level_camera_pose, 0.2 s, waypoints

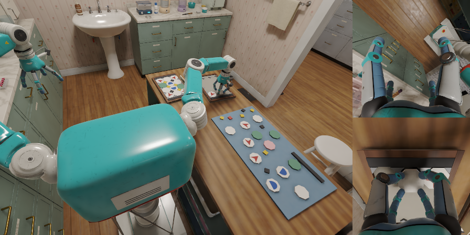R 355 723 945, 0 100 -1, -90 1 43, 43, tips 0 -27 123, 29 0 123, 0 29 123, -30 0 123. L -585 494 642, 0 100 0, 91 0 41, 126, tips 0 73 123, 73 0 123, 0 -73 123, -73 0 123. Base. Camera 768, 4 74 68, 100 -6 0
R589681486500600499410501543043t500500500i500500500m500500500r500500500 L354624411500600500591500541126t500500500i500500500m500500500r500500500 B500500500

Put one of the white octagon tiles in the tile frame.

R589682486500600499410501543028t500523489i467500482m500467482r534500482
